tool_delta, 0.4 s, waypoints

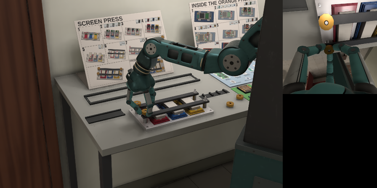R 21 674 1161, 18 98 -3, 97 -18 -14, 23, tips 0 -22 152, 16 9 151, -17 10 152. Base. Camera 1596, 0 46 89, 100 -1 0

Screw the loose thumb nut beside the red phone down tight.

R500499498501497521485t500514494i484490490m518488489 B500500500
